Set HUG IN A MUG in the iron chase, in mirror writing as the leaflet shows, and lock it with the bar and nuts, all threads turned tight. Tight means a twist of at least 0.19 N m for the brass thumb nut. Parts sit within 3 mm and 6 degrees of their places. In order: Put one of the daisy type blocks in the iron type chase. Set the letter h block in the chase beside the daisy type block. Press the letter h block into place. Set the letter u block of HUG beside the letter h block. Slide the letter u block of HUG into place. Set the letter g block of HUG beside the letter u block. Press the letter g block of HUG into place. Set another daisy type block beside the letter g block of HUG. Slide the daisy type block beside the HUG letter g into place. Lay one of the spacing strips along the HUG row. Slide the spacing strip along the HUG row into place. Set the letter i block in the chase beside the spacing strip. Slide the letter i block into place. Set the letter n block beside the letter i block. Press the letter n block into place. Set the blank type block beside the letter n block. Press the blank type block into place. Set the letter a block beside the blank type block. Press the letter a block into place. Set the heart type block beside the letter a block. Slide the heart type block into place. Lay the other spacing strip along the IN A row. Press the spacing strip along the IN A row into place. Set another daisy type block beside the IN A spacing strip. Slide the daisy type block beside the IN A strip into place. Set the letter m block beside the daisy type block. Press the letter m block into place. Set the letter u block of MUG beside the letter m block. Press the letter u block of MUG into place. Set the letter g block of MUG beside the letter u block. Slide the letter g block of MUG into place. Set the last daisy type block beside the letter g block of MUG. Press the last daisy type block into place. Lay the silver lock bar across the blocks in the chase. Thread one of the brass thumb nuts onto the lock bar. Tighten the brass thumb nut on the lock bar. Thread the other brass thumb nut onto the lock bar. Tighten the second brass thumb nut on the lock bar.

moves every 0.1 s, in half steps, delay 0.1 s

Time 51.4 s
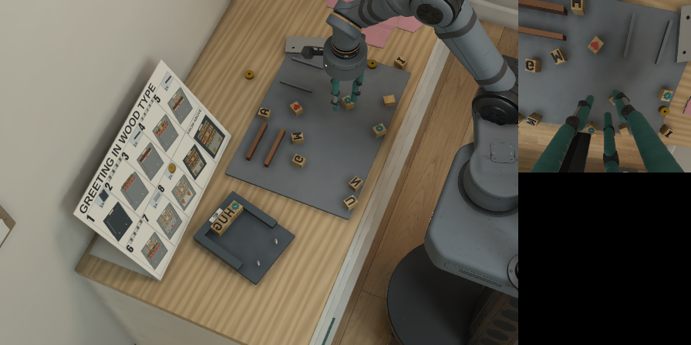C562 R532891509500600499454500589044e571778488

R509504513
hold
R500500500501500498500
hold
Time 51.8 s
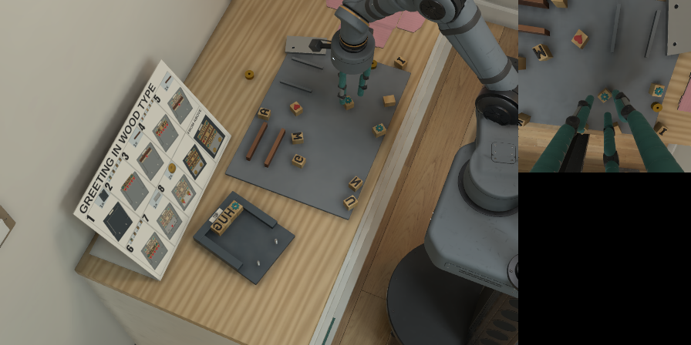C562 R535893513499600500456500590044e573779491

hold
R500512500500502500500
R500526500
R500536500500502500500
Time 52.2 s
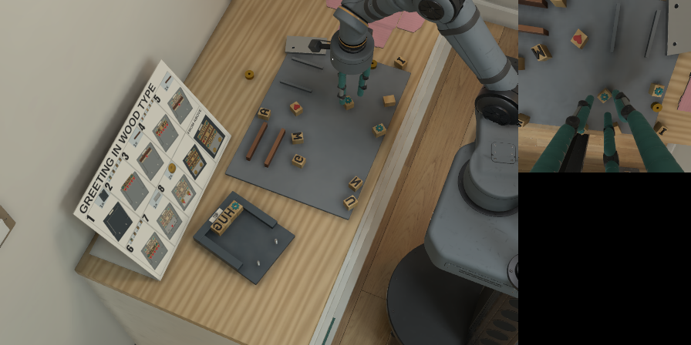C562 R535894513500600500456500590044e572780491

R500536500500502500492
R500528500
R500516500
R500506500
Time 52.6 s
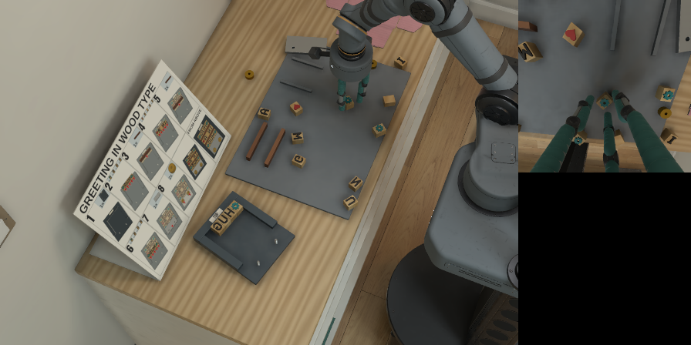C562 R535901513500600500457500590040e568783493

hold
hold
R500500500500500500485
hold
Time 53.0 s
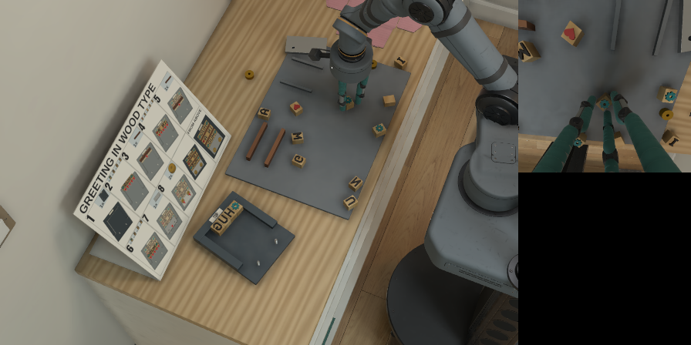C562 R535902513500600500457500590036e568784493

hold
hold
hold
hold
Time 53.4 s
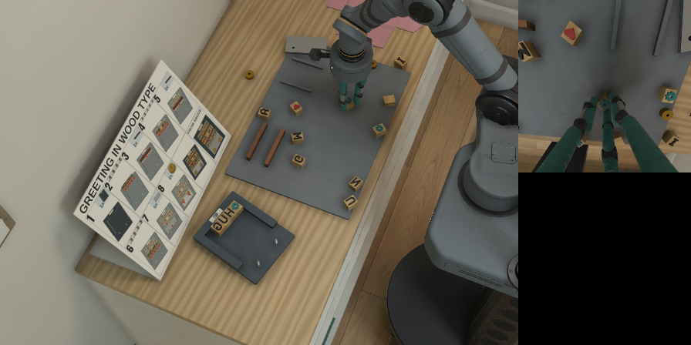C562 R535902513500600500457500590027e568784493

R500478500
R498456499
R496438494500498500500
R488436485
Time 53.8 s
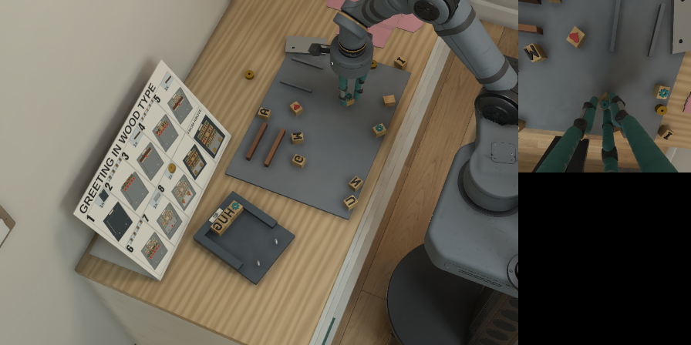C562 R535895513500600500457500590027e570781492

R469452464500496500500
R450472443500492500500
R432488423499488497500
R420498410499486497500
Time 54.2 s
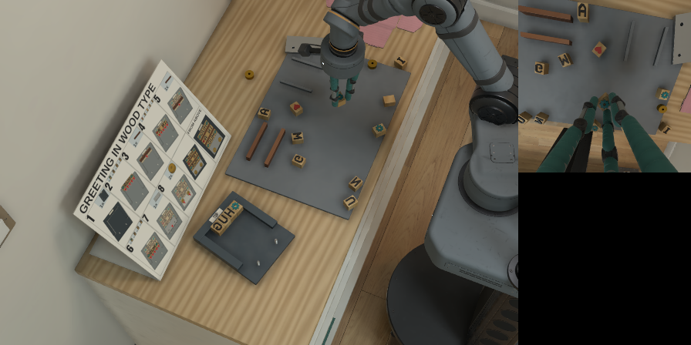C562 R527886504499600500453499588027e571776485

R416502406500486500500
R415500403499486502500
R415500403499486502500e440520454
R414500405499486502500e439524453
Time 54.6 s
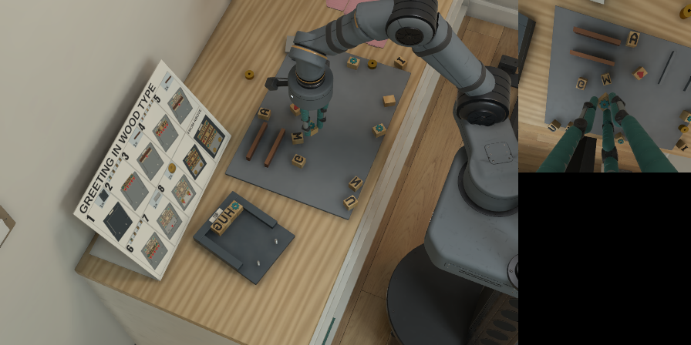C562 R508886483500600500444500583027e557778476

R417500404499486502500e438524450
R416500406499488502500
R417500404499486502500
R415502403499486502500
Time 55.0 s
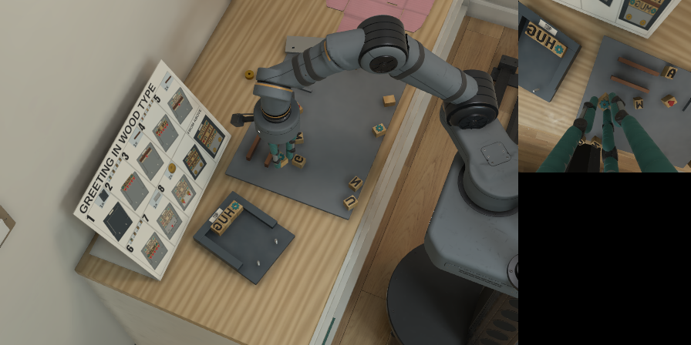C562 R489886462501600500436500577027e542783465

R414504405499486502500
R414508405501486503500
R416514406501486503500
R416520406501486503500
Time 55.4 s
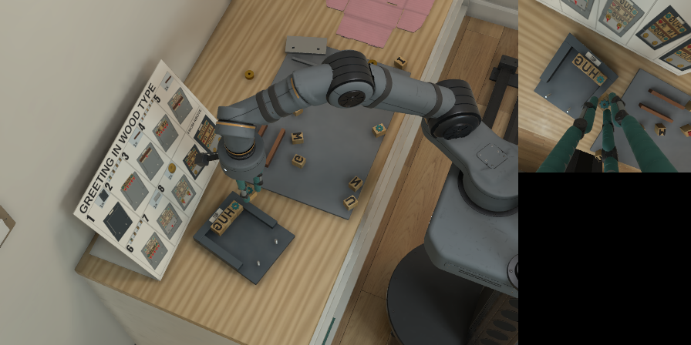C562 R470887441501600500428500569027e526791451

R423524414499488502500
R436524427499490502500
R454516450
R472508472500496504500
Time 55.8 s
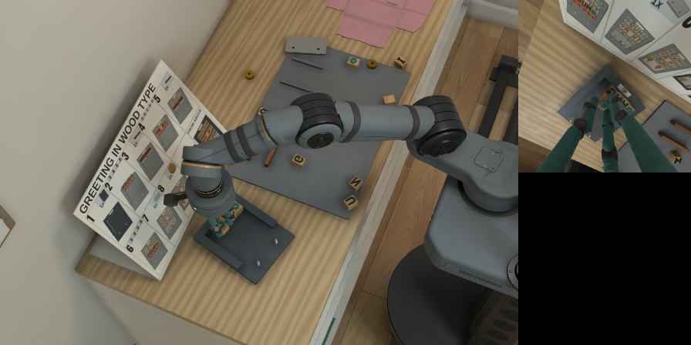C562 R454892423501600500422501563027e510803436

R487504491
hold
R500500500
hold
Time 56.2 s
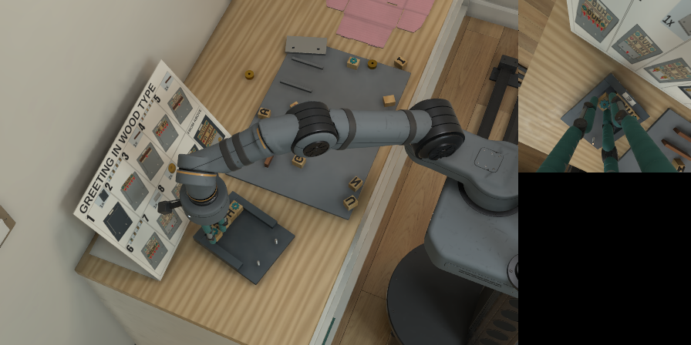C562 R451893421500600500421500562027e508805433

R500500500
R500508500
R498518499
R498518499
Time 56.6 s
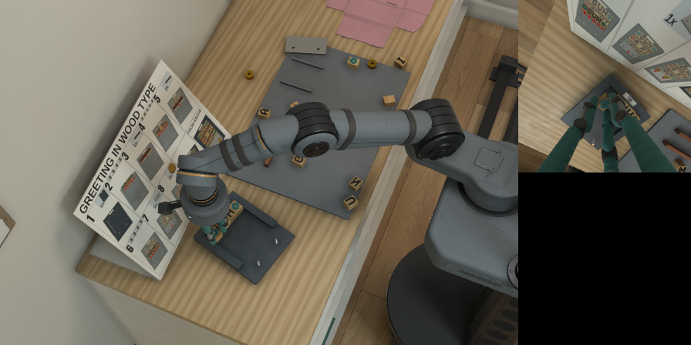C562 R452894420500600500422500562027e508806433

R499514502
R502510505
R504506506
R503510504
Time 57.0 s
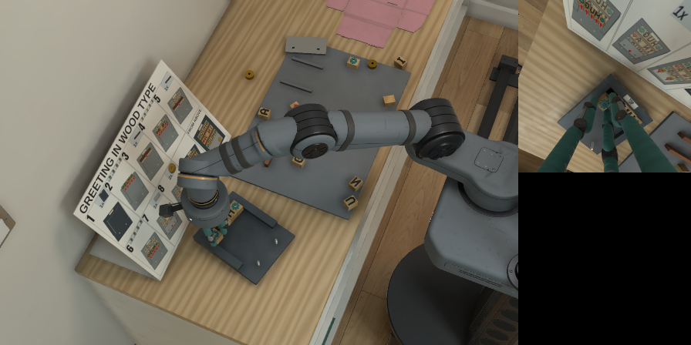C562 R452897421500600500421500562027e507807433

R500514500
R499516497
R498514499
hold
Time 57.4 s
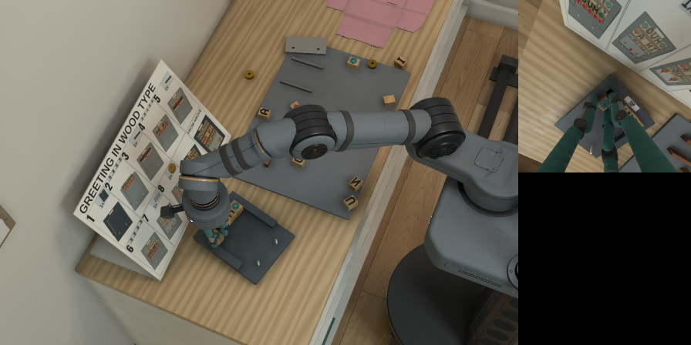C562 R452900421500600500421500562027e507808433

hold
hold
hold
R500500500500500500510
R500500500500500500505
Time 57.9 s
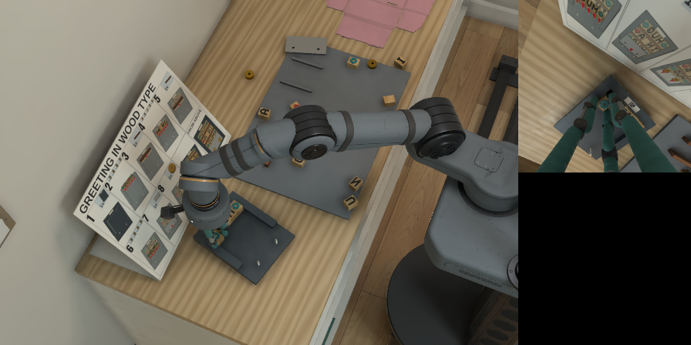C562 R452900421500600500421500562027e507809433

hold
hold
R500496500
R500484500
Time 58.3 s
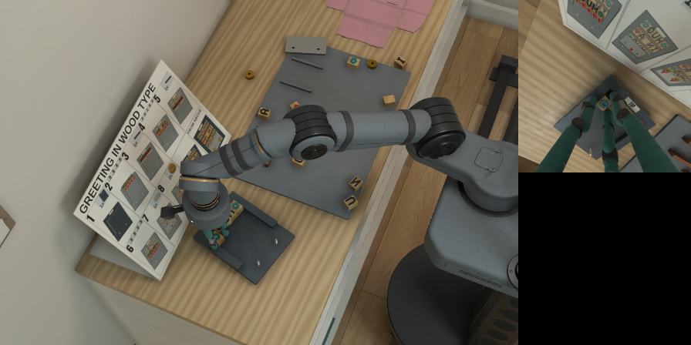C562 R452900421500600500421500562032e507809433

R507480495499498497500
R518484487
R530492477497500496500e513494497
R540498469495500493500
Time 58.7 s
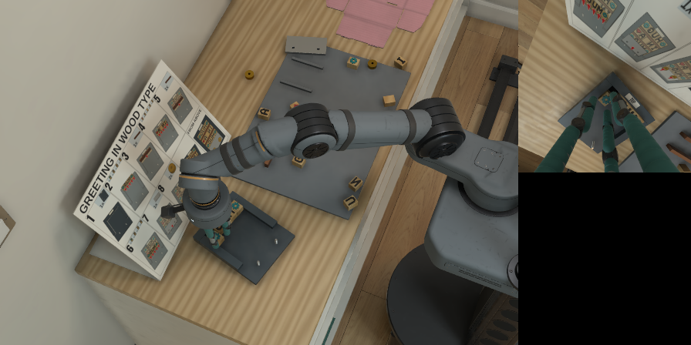C562 R453897420501600499421501561032e508806433

R540506471495500493500
R526514480
R512516490497500496500
R502514501
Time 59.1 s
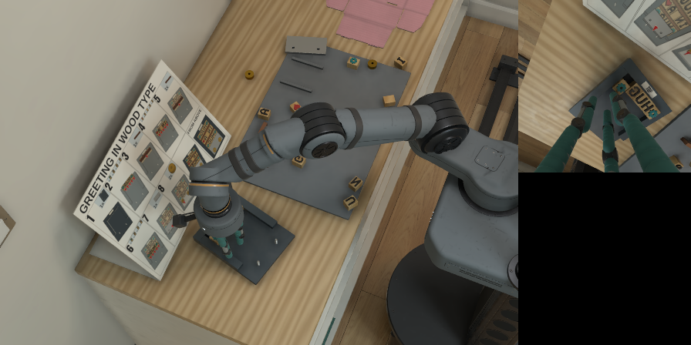C562 R461898414504600497421505561032e511806432

R493510505
R489504508
R487500509
R486500511
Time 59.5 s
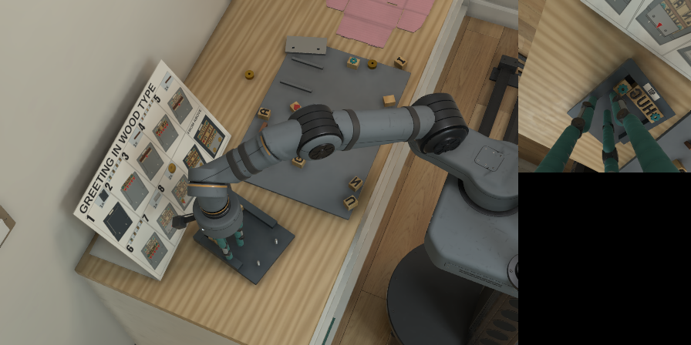C562 R460900415506600496421507561032e509807433

R487500509
R490500506
R499502502
R506502496
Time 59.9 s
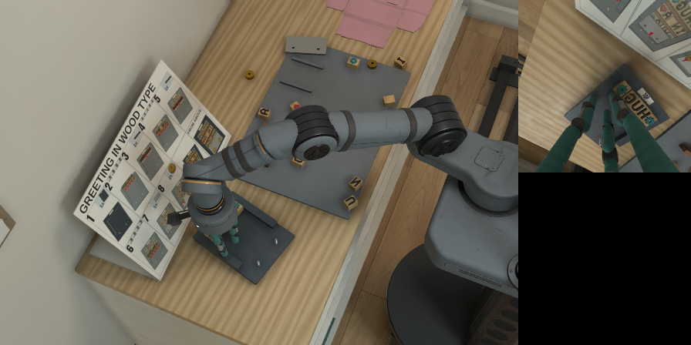C562 R457900416506600495421507561031e508809433

R507500495
hold
hold
hold
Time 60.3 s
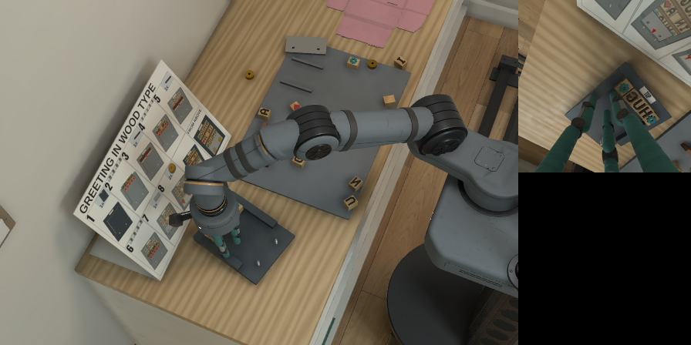C562 R458900416506600496421507561032e508808433

R500478500
R502454501
R504442511
R506442523502498501520
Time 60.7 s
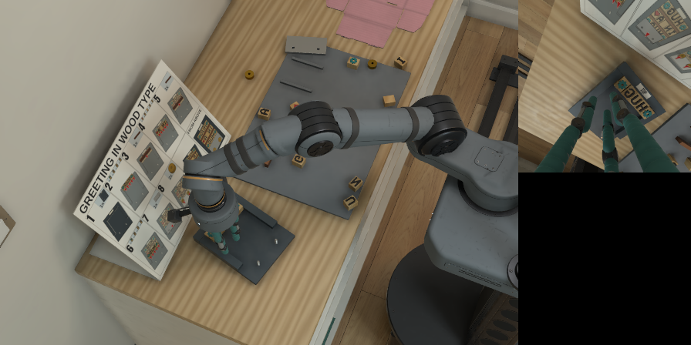C562 R458894416505600496421507561032e509805433

R510458547502496501500
R517478573500494500500
R520492598500492500500
R523496610502492501500
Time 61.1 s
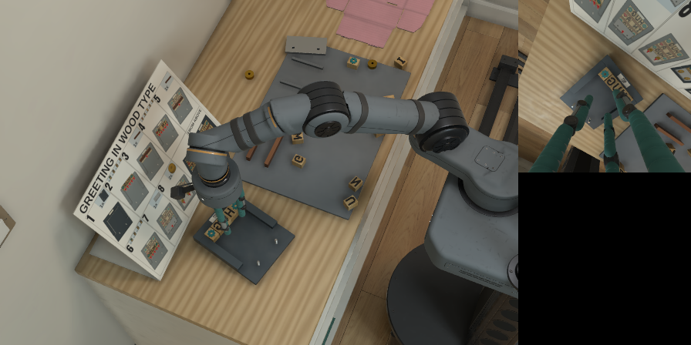C562 R461886429504600496419506558051e513798440

R525498614503492504500
R525500614501490503500
R525504614502490501500
R523510615502492501500e525502566
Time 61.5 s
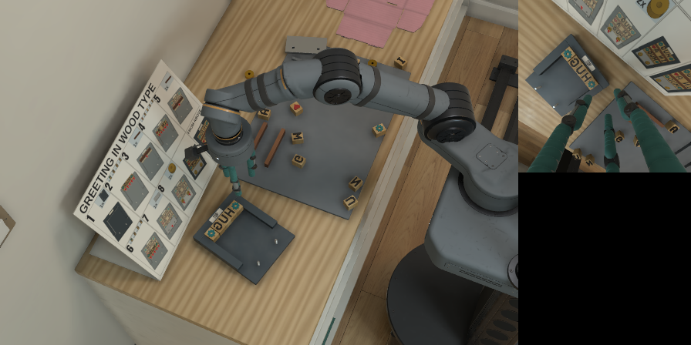C562 R467886454502600498415503552052e520794455

R524516616504492502500
R525522614503492504500
R522526603501492503500
R518526588502492501500
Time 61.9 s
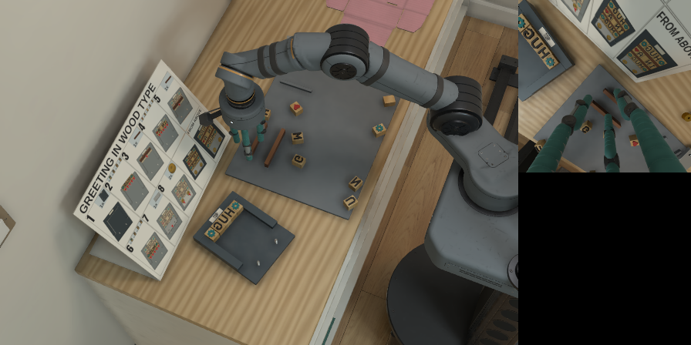C562 R473890479501600499412501547052e526794469

R511518562
R508510538502498501500
R503504515
hold
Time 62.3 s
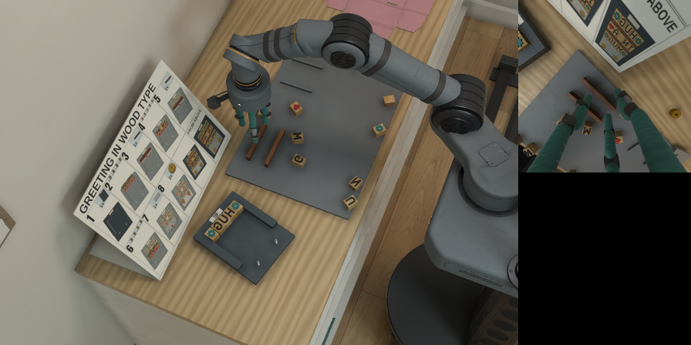C562 R475893491500600500410500544052e527796477

hold
R504508493502498501484
R506518488
R506528483500498500500
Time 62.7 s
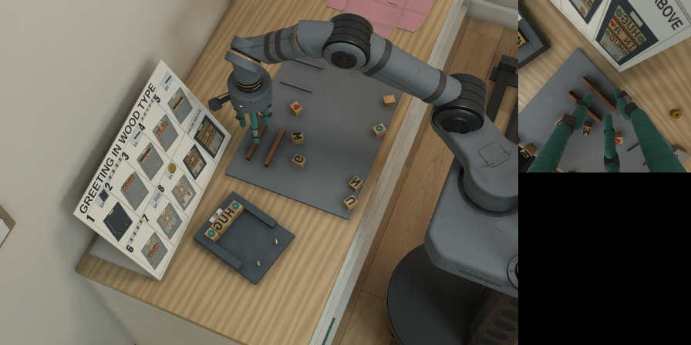C562 R476895490500600500410500543051e528796477

R507534481498496499500
R506532488
R503524495500500500492
R500518500
